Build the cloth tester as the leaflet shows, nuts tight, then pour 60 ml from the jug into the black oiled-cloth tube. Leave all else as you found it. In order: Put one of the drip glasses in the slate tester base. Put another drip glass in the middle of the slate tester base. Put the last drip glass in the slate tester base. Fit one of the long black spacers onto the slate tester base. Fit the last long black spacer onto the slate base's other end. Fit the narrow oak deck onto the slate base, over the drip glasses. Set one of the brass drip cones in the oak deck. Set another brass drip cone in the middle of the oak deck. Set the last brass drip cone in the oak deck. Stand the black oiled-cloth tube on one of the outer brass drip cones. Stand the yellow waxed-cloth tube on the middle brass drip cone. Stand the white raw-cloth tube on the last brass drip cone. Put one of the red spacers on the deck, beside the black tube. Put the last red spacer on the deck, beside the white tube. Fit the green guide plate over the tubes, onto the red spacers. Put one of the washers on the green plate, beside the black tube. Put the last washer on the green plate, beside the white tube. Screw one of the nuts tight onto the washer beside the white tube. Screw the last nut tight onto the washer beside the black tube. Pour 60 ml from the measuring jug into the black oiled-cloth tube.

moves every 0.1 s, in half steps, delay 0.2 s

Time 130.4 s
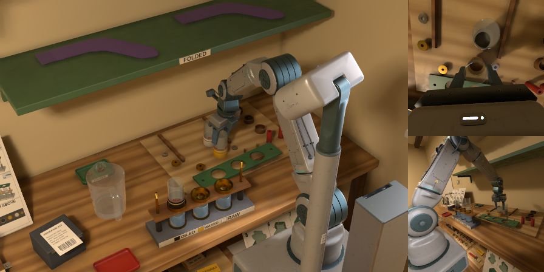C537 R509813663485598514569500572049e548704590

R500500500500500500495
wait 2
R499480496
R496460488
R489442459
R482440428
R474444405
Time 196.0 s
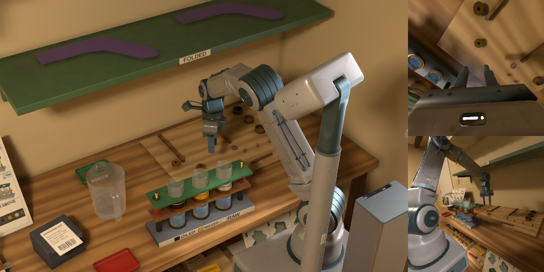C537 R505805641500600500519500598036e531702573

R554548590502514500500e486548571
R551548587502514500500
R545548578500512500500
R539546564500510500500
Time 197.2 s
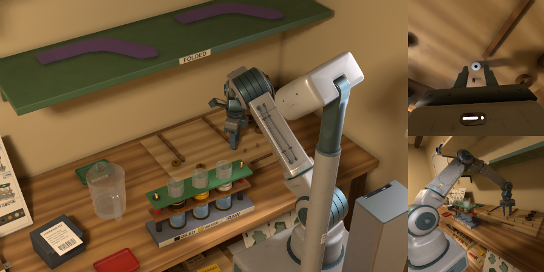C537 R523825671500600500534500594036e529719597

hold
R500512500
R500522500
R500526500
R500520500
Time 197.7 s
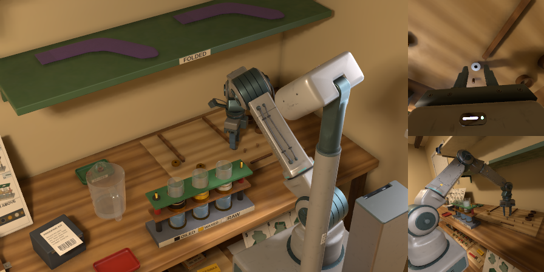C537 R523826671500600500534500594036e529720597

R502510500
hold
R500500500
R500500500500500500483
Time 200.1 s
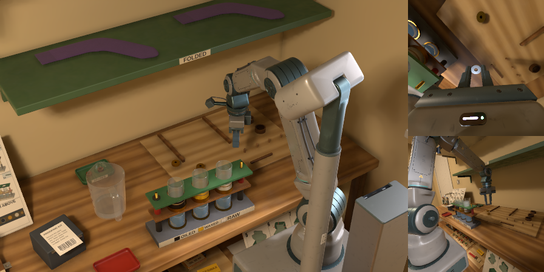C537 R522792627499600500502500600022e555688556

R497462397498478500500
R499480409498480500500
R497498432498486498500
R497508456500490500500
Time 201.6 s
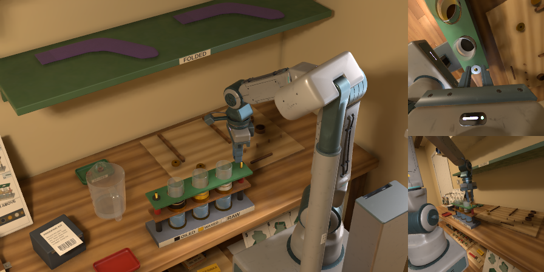C537 R521784599500600501481499598022e578685544

R511502502498500498500
R510502500
R508506501
R506508501
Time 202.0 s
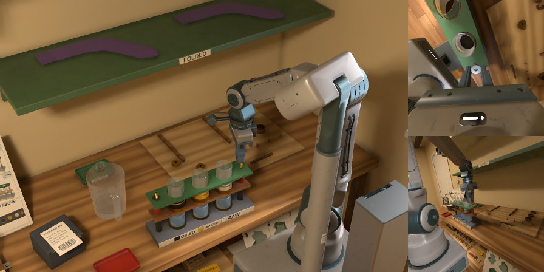C537 R524784599500600500481501598022e578685544

R502510500
R500510500
R500512500
R502512500
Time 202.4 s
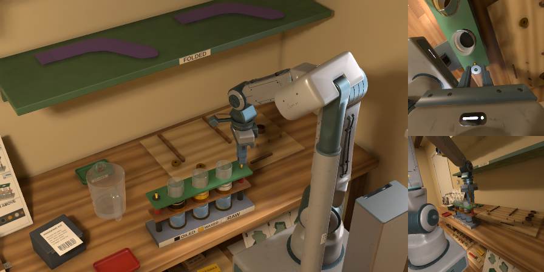C537 R524786599500600500481500598022e578685545

R500512500
R500510500
R500510500
R500512500
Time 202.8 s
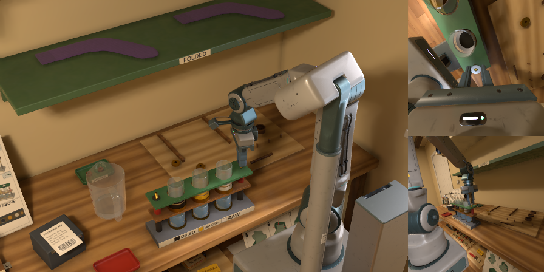C537 R524789599500600500481501598022e576685545

R500512500
R500512500
R502510500
R502510500
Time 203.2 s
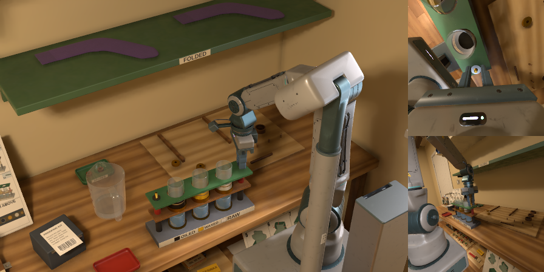C537 R524791599500600500481500598022e575685546

R500508500
hold
R500502500
hold
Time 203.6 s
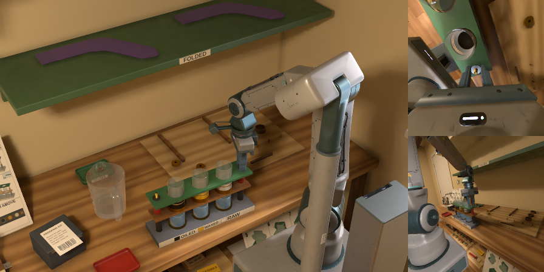C537 R524793599500600500481500598022e574685546

hold
R500500500500500500511
hold
hold
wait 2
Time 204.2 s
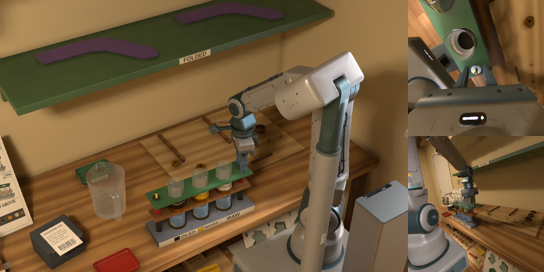C537 R524793599500600500481500598033e574685546

hold
R498482502
R497464505500502500500
R487450518500504502500
R474452537500506500500
R455476558500508500500
R443506572500510500508
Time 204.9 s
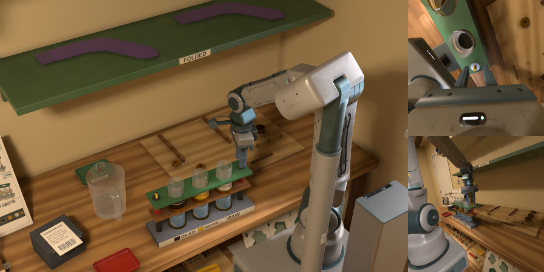C537 R523785602500600500483500598033e574685546

R442536577500512500500
R443552574500512500500e382528546
R447564572502512500500
R448568567502510500500
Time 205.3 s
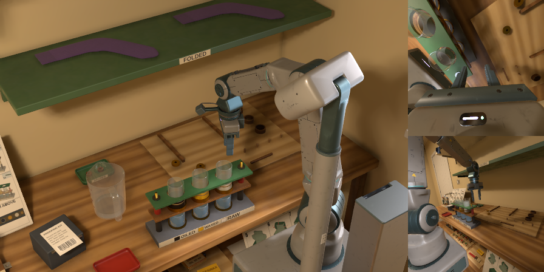C537 R512788615500600499490501599041e554688554

R450572567500510502500
R450572565500510502500
R452574565502512502500
R453574559502510500500
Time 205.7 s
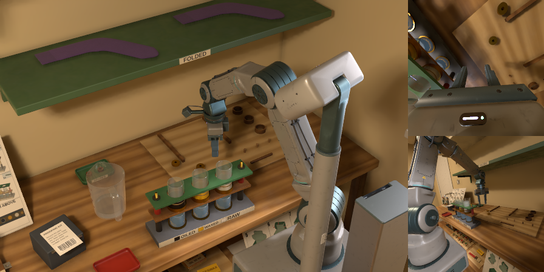C537 R503799627500600499496501600041e538695562

R465572548500508500500
R475568535e456550538
R487552518500504502500
R493534505
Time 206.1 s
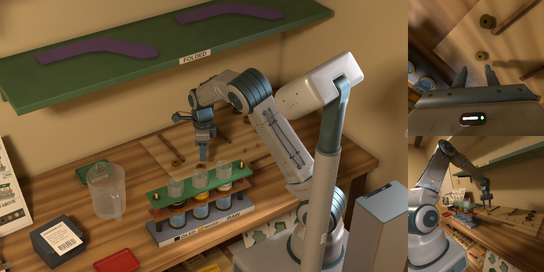C537 R493816640501600499503501600041e523709576

R498516502
hold
hold
hold
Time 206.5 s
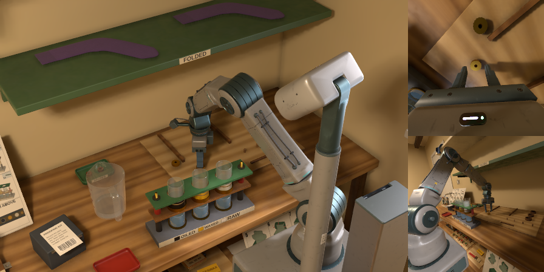C537 R492822642500600499505501600041e521712578

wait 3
R500516498
R500530498
R500536498502498500500
R500526500
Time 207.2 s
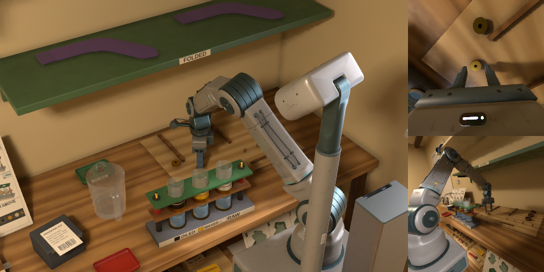C537 R492823642500600500505500600041e520712578

R502516500
hold
hold
R500498500500500500480
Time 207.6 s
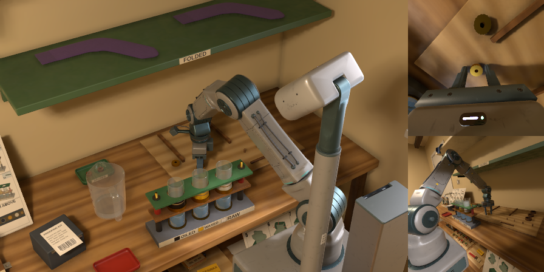C537 R492829641500600500504500600041e519714579

hold
hold
hold
hold
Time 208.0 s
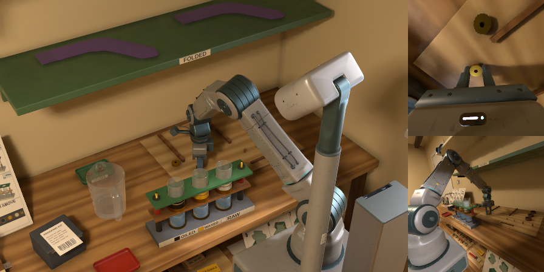C537 R492829641500600500504500600028e519714579

hold
R500478500500500500490
R501454496
R510424484
R521408470
R533402452e553436438
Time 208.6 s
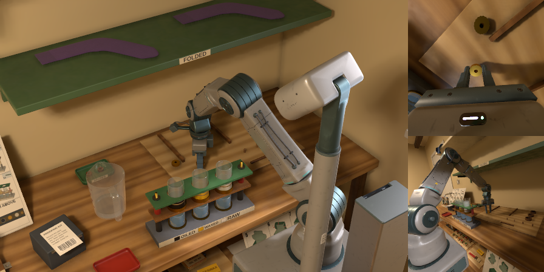C537 R492823641500600500504500600027e520712578

R543408440
R547414431
R549414431
R551416429
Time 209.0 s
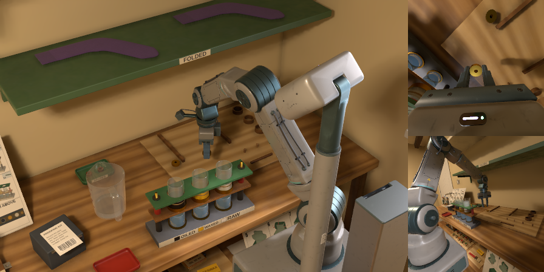C537 R500802629500600501504499600027e535697563

R551420427498498498500
R554426422
R556434422
R556456422
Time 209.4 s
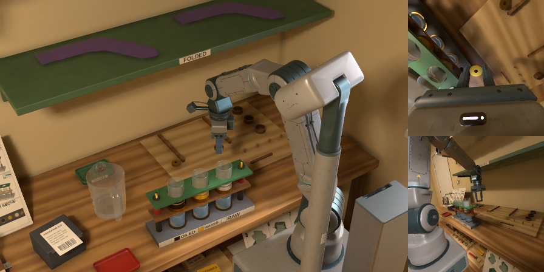C537 R509788617500600500503500600027e550689554

R551482427500498500500
R536506447
R519516470
R506514489
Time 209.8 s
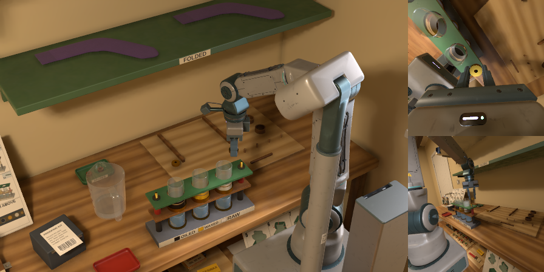C537 R520781601500600501502499600027e577685545

hold
hold
R500500500
hold
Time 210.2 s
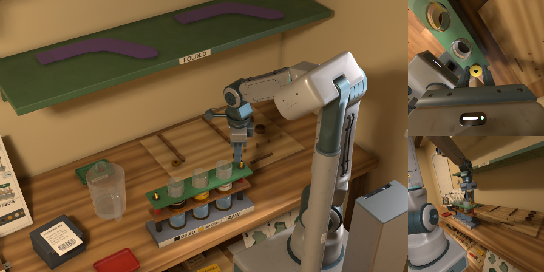C537 R521783599500600500502500600027e578685545

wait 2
R502500500
R506502501
R510502500
R512502500
R512504500
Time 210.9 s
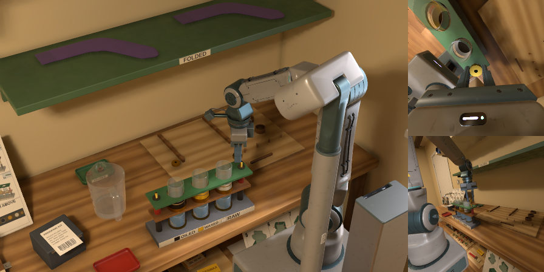C537 R522784599500600500502500600027e578685545

R512506500
R508508501
R504510499
R500512500
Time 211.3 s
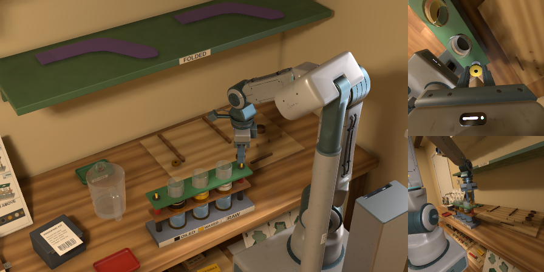C537 R524784599500600500502500600027e580685545

R500512500
R500512500
R500512500
R500512500
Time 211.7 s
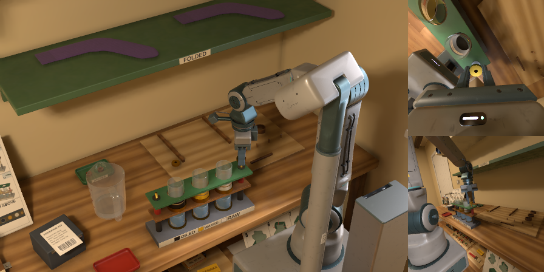C537 R524787599500600500502500600027e578685545

R500512500
R500512500
R500512500
R500508500
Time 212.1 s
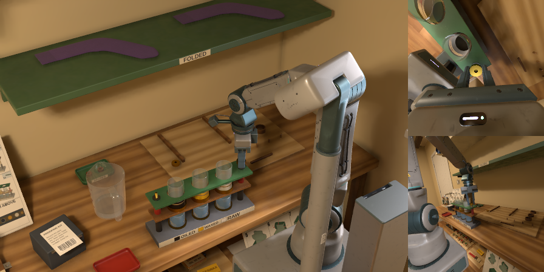C537 R524789599500600500502500600027e577685545

R500500500
hold
hold
hold
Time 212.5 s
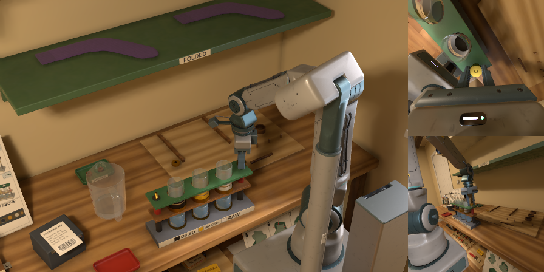C537 R524790599500600500502500600026e576685546

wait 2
R502500500500522500507
R502500500500548500500
R502500500500578500500
R500500500500596500500
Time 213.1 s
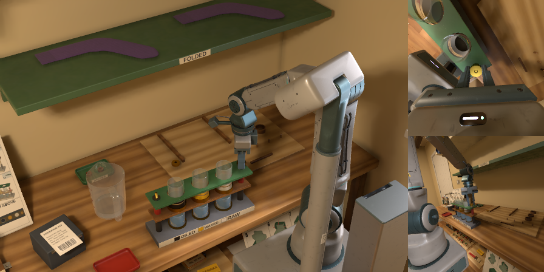C537 R524790599500600500511500599026e576685546

R500500498500604500500
R500500498500606500500
R500500498500606500500
R500500498500608500500
